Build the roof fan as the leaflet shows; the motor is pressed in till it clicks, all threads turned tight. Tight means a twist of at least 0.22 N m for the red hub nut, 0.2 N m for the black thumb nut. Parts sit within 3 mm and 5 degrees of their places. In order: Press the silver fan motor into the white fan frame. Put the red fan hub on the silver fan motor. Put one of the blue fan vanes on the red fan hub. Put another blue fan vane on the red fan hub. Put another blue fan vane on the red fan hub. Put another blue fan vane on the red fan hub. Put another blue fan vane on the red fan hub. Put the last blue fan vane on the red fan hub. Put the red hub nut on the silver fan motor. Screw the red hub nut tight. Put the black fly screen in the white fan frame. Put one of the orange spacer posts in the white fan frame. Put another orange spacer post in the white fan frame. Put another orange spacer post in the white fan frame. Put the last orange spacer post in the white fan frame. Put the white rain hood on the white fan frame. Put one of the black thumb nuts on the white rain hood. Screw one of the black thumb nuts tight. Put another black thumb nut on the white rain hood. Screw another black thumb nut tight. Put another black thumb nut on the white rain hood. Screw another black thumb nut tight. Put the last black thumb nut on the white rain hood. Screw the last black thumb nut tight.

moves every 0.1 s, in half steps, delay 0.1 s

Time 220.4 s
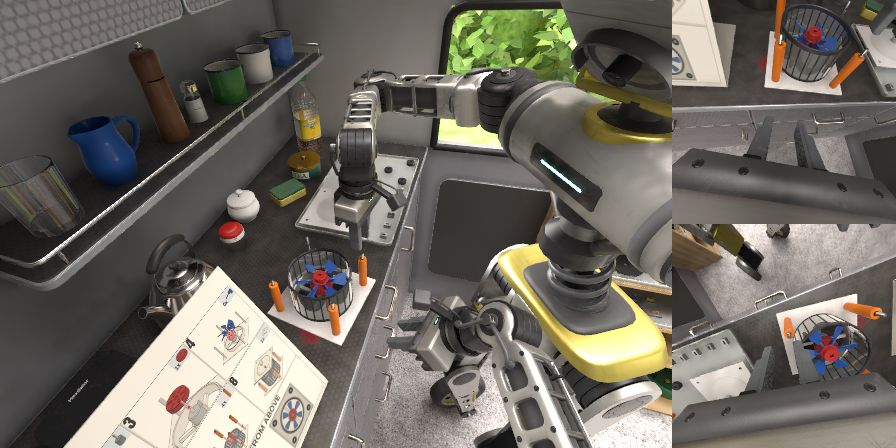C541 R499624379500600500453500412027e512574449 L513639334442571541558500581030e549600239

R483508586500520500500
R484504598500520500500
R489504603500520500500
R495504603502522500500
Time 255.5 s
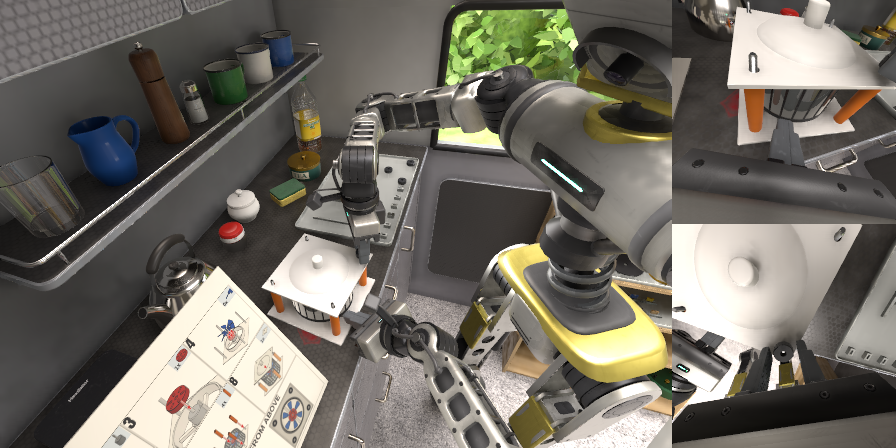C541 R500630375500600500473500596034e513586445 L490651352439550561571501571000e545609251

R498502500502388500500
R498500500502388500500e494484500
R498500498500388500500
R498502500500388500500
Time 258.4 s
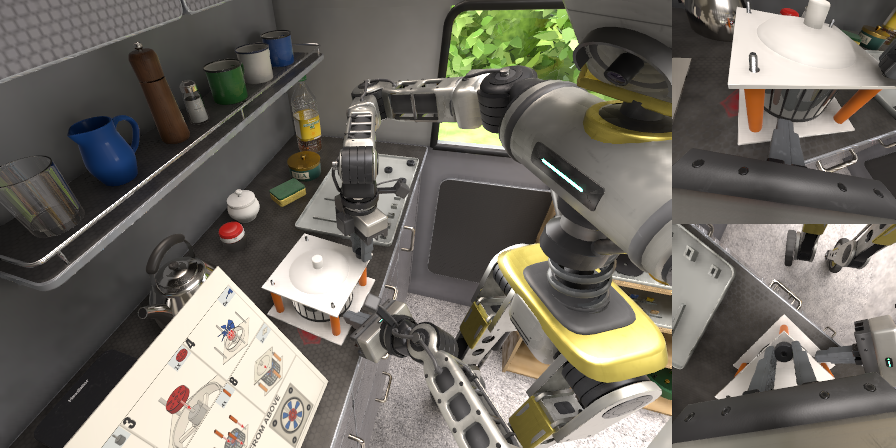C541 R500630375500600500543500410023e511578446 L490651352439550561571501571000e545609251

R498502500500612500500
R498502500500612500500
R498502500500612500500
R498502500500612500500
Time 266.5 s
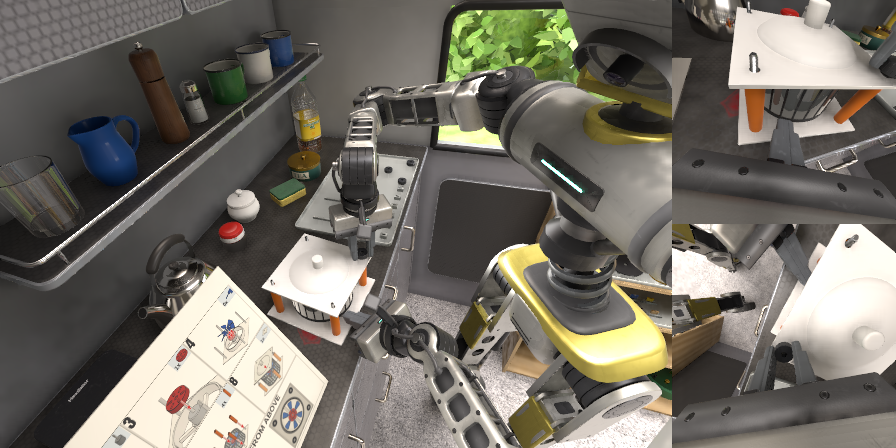C541 R500631375500600500401500484022e512583445 L490651352439550561571501571000e545609251

R498500502500612500500
R498500502500614500500
R498500502500614500500
R500500502500612500500
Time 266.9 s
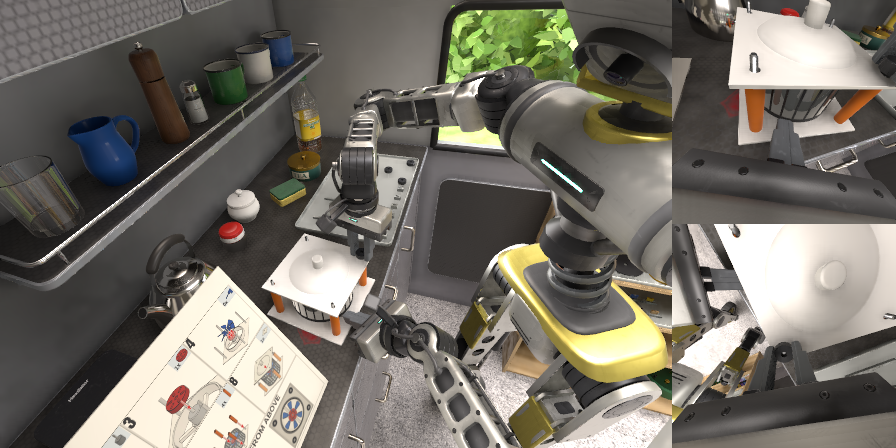C541 R500631375500600500423500564022e512584445 L490651352439550561571501571000e545609251

R500500502500612500500
R500500500500612500500
R500500500500612500500e502506500
R500500500500614500500
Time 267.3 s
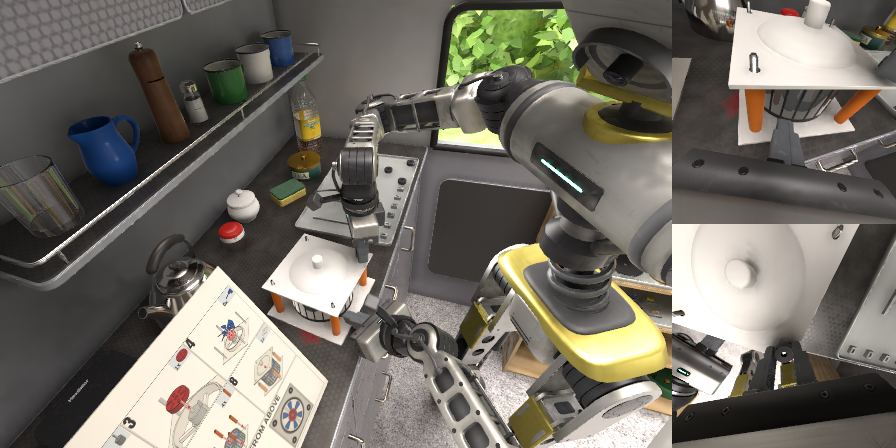C541 R500631375500600500496500600022e513587445 L490651352439550561571501571000e545609251

R500500500500614500500
R500500500500612500500
R500500500500612500500
R500500500500612500500
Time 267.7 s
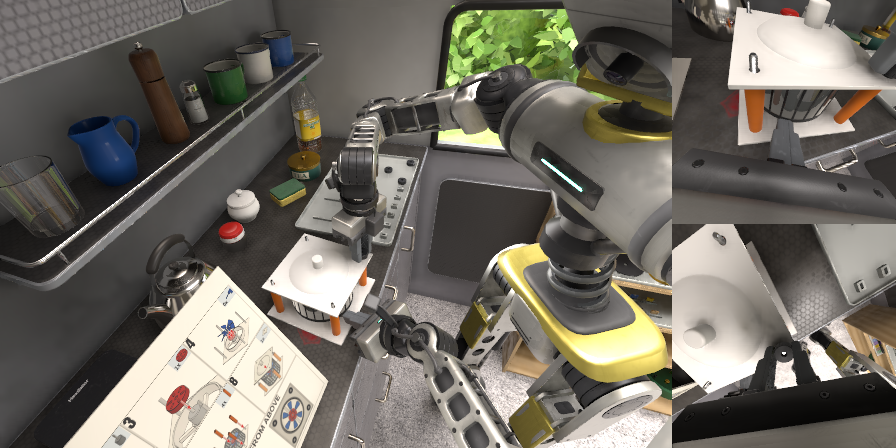C541 R500631375500600500573500569022e514590444 L490651352439550561571501571000e545609251

R500500500500588500500
R498500498500542500500
hold
R498500498500502500500
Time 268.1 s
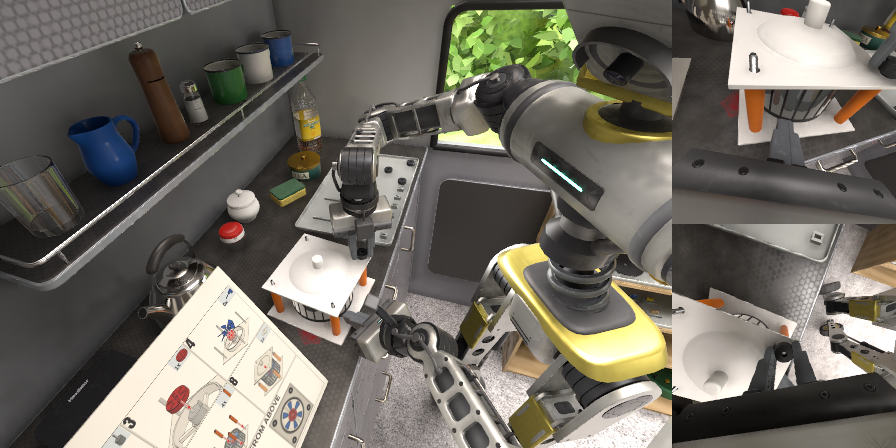C541 R500631375500600500599500515022e515592443 L490651352439550561571501571000e545609251

hold
hold
R498500500500498500512
hold
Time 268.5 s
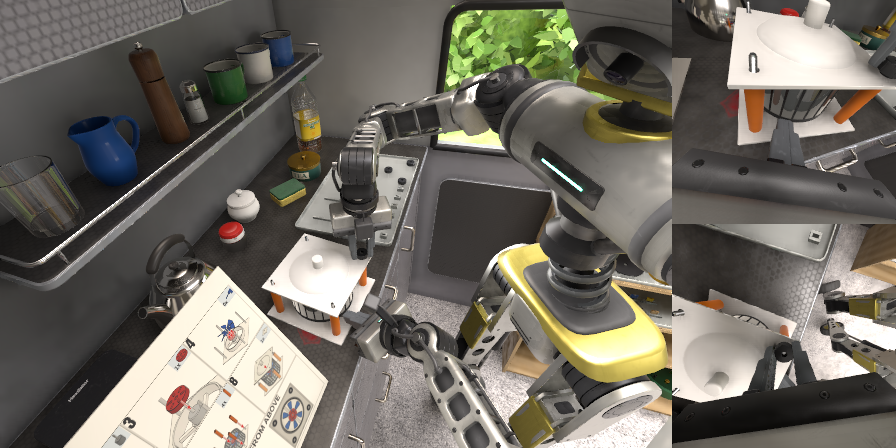C541 R500631375500600500599500514022e515592443 L490651352439550561571501571000e545609251

R498500500500500500500
hold
R498502500500474500500e496490504
R498502500500430500500
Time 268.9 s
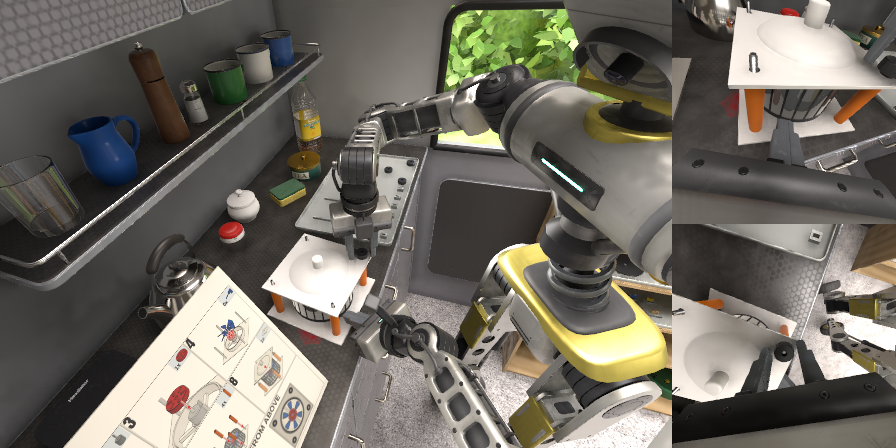C541 R500631375500600500599500517034e515592443 L490651352439550561571501571000e545609251

R498502500500398500500
R500500500500388500500
R500500500500388500500
R498500500500388500500
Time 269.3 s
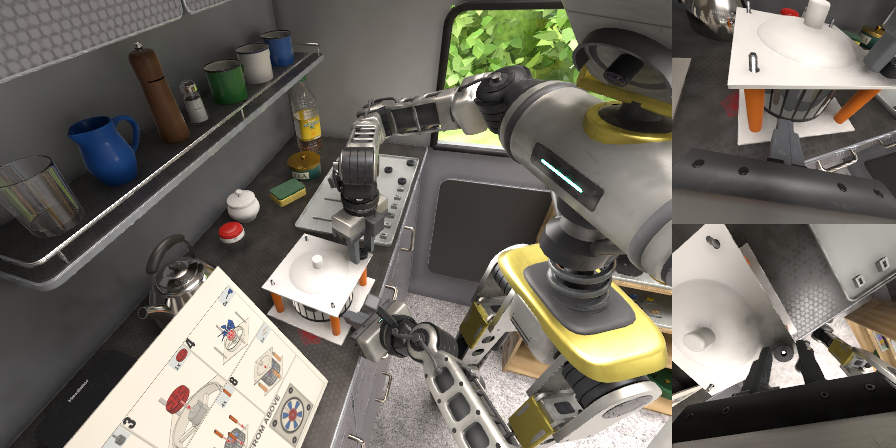C541 R500631375499600500561500579034e514589444 L490651352439550561571501571000e545609251

R498502500500388498500
R498502500500388500500
R498502500500388500500e496482502
R498500500502388500500
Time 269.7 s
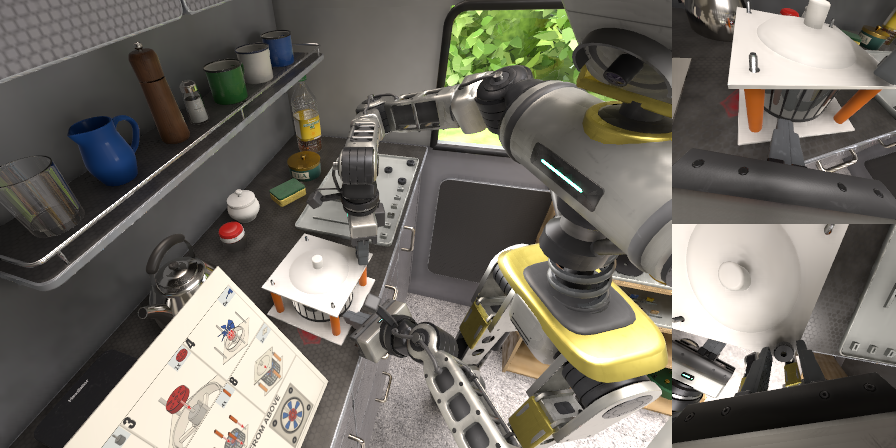C541 R500631375500600500482500598034e513587445 L490651352439550561571501571000e545609251

R498500500500388500500
R500502500500386500500
R498502500500386500500
R498500500500388500500
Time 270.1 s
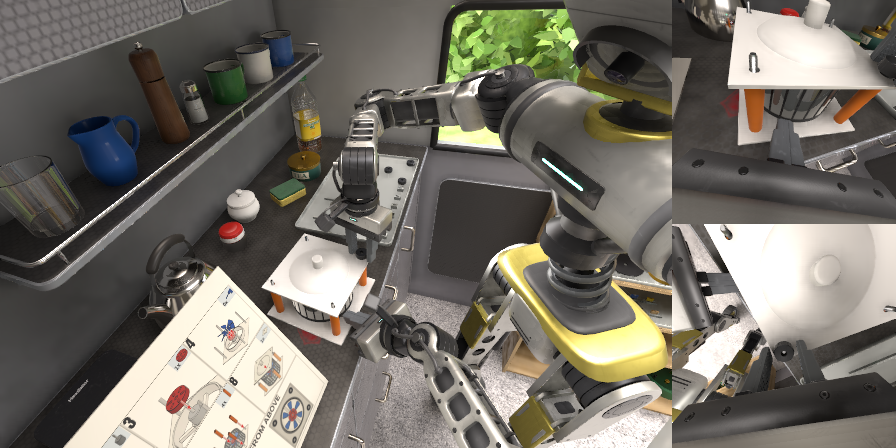C541 R500631375500600500414500551034e513584445 L490651352439550561571501571000e545609251

R498500500500388500500
R498500500500388500500
R498502500502388500500
R498502500500388500500
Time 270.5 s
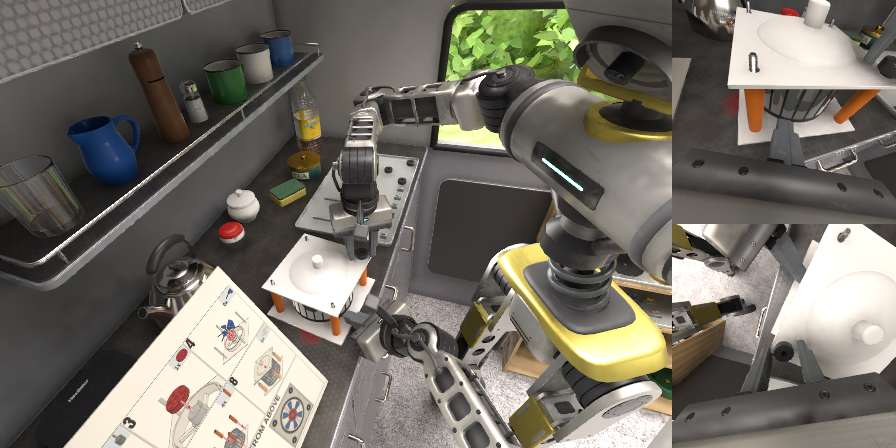C541 R500631375500600500405500470034e512582446 L490651352439550561571501571000e545609251

R498500500500388500500e496484502
R498500500500388500500
R498500500500386500500
R498502500500386500500
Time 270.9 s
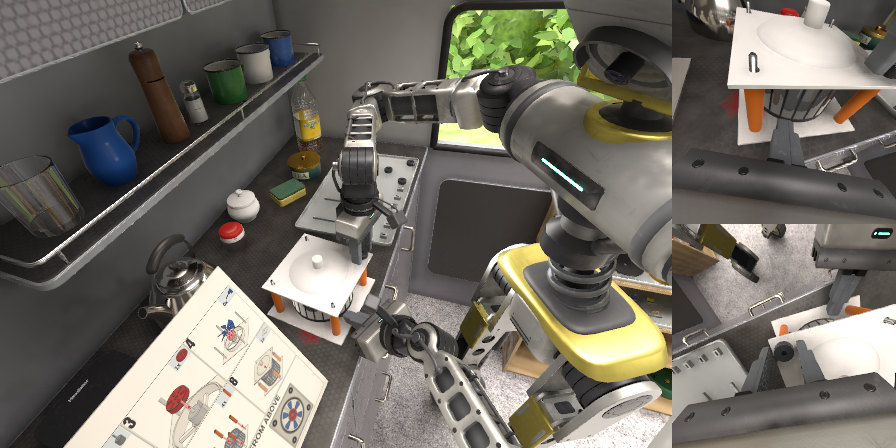C541 R500631375500600500459500409034e511580446 L490651352439550561571501571000e545609251

R498502500500388500500
R500500500500388500500
R500500500500388500500
R498502500500388500500
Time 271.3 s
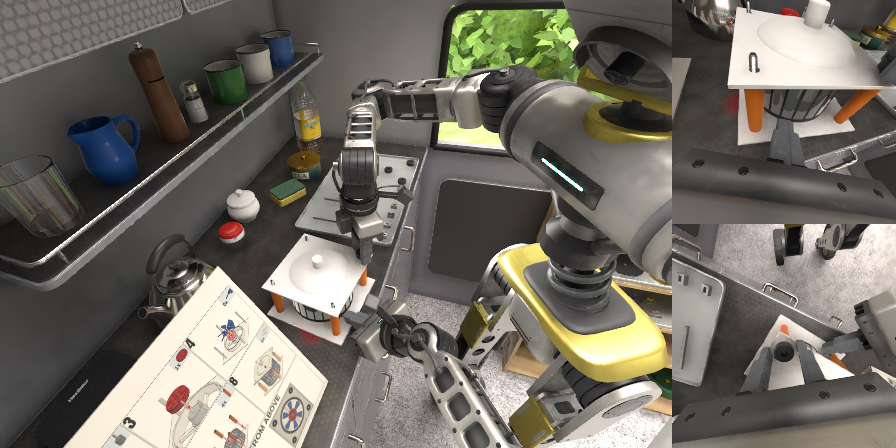C541 R500631375500600500542500409034e511578446 L490651352439550561571501571000e545609251

R498502500500412500500
R498500500500458500500
hold
hold
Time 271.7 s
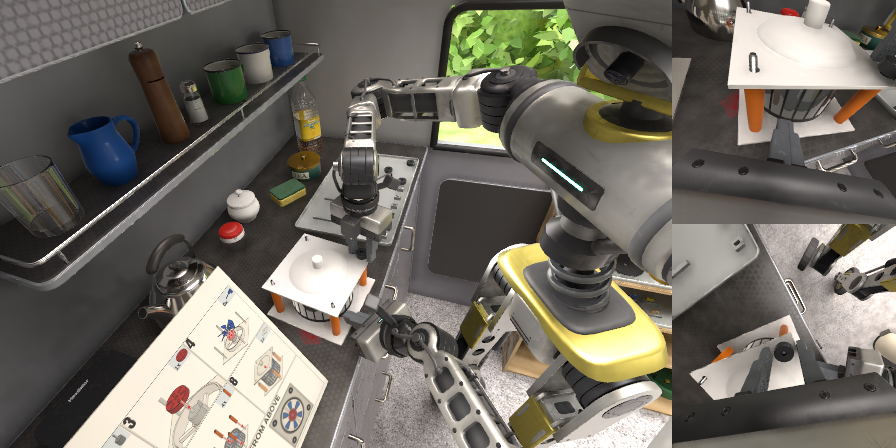C541 R500631375500600500580500440034e511577446 L490651352439550561571501571000e545609251

R498502500500500500500
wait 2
R498500500500500498465
hold
R498500500500500500500
hold
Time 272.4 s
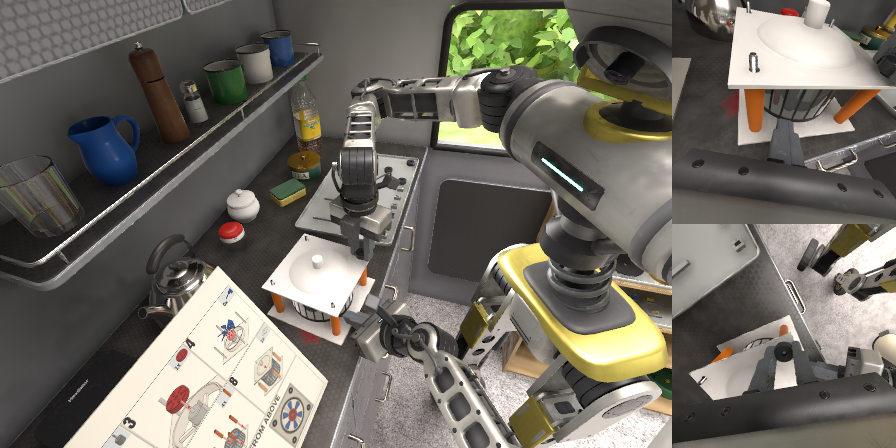C541 R500631375500600500580500440023e511577446 L490651352439550561571501571000e545609251

R498502500500526500500
R498502500500570500500e500498502
R498502500500602500500
R498502500500612500500
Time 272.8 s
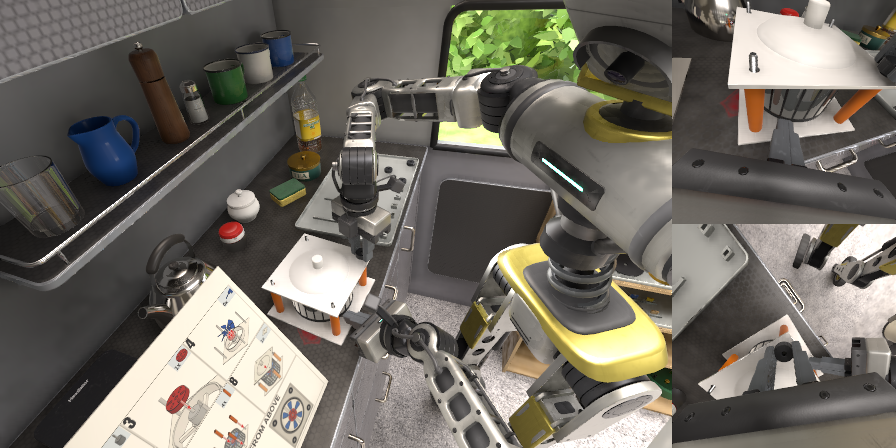C541 R500631375500600500564500423022e511577446 L490651352439550561571501571000e545609251

R498502500500612500500
R498502500500612500500
R498502500500612500500
R498502500500612500500
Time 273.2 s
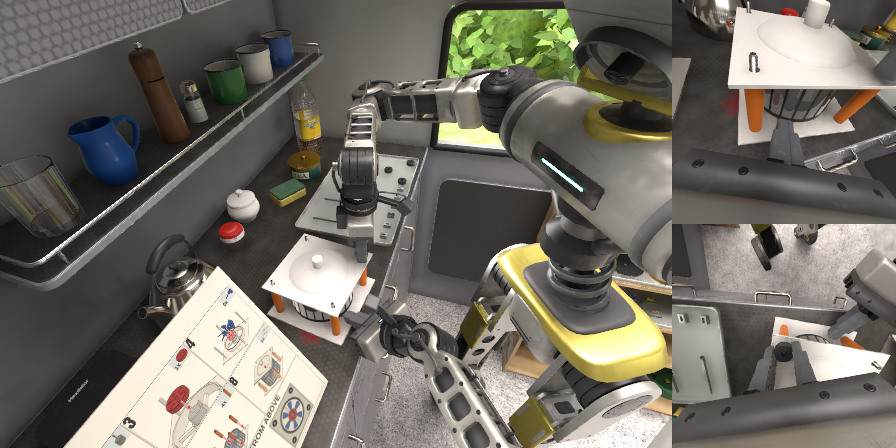C541 R500631375500600500485500401022e511579446 L490651352439550561571501571000e545609251

R498502500500612500500
R498502500500614500500e500502500
R498502500500614500500
R498502500500612500500
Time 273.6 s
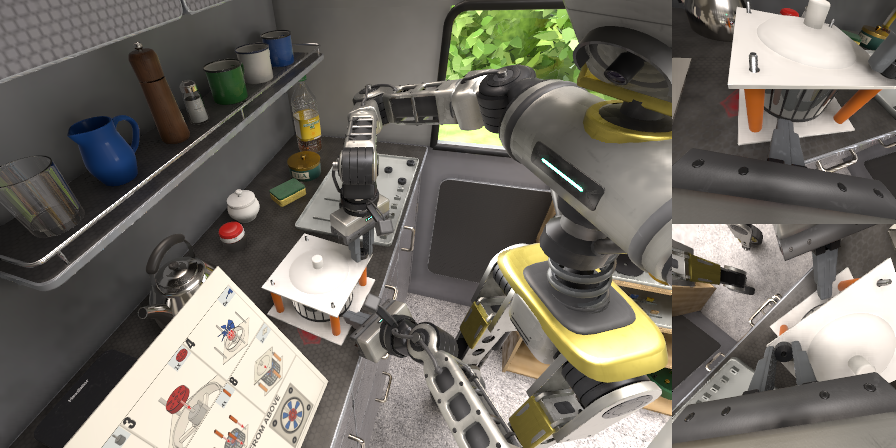C541 R500631375500600500416500445022e512581446 L490651352439550561571501571000e545609251

R498502500500612500500
R498502500500612500500
R498502500500612500500
R498502500500614500500
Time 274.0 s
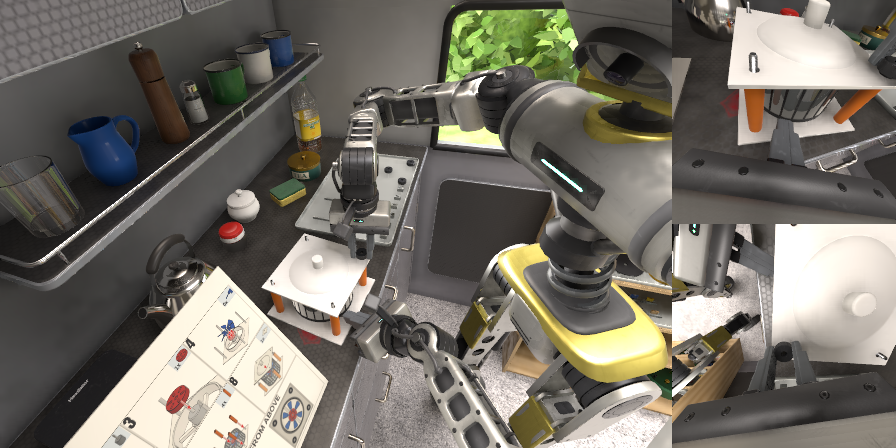C541 R500631375500600500404500526022e512583445 L490651352439550561571501571000e545609251

R498502500500614500500
R500502500500612500500
R500502500500612500500e502506500
R500502500500612500500
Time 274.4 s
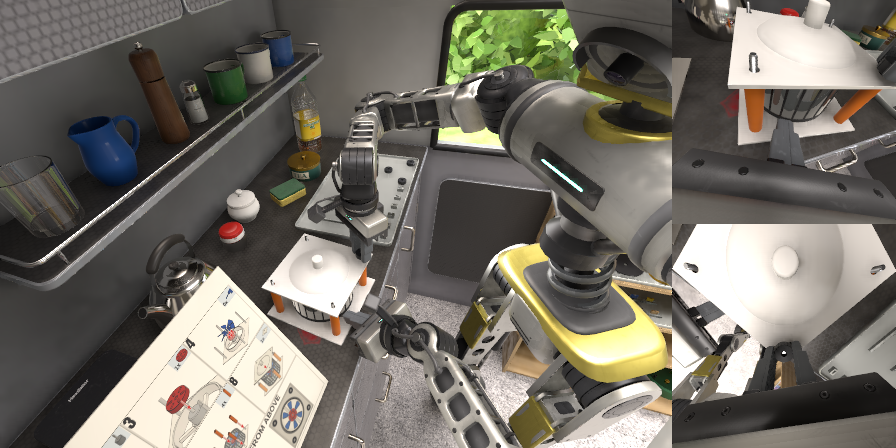C541 R500631375500600500456500590022e513586445 L490651352439550561571501571000e545609251

R500502500500612500500
R500502500500612500500
R500502500500614500500
R500502500500614500500
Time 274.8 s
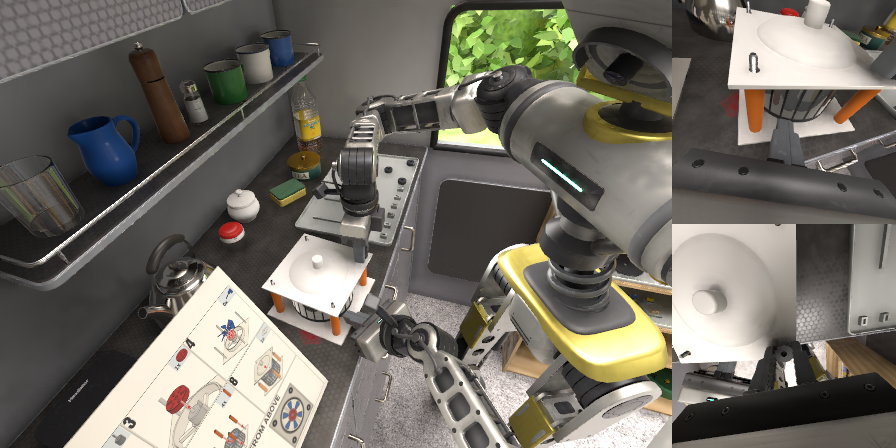C541 R500631375500600500538500593022e513588444 L490651352439550561571501571000e545609251

R500502500500612500500
R500502500500612500500e504510498
R498502500500588500500
R498502500500542500500
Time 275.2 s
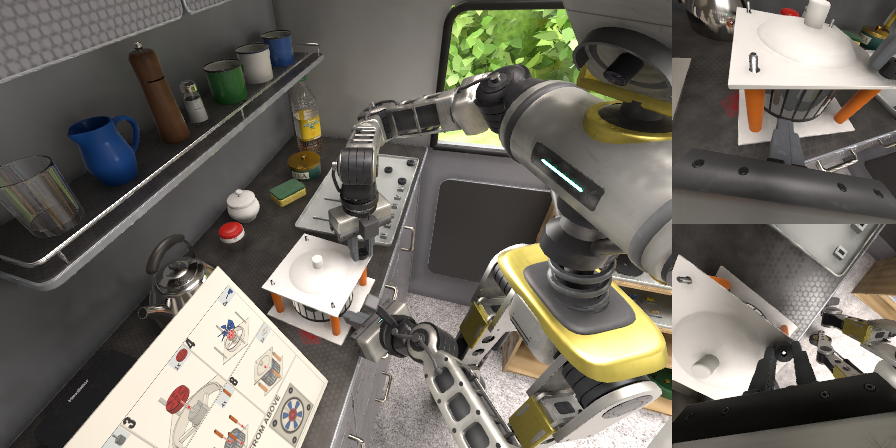C541 R500631375500600500594500533022e514591444 L490651352439550561571501571000e545609251

hold
hold
R498502500500500500512
hold
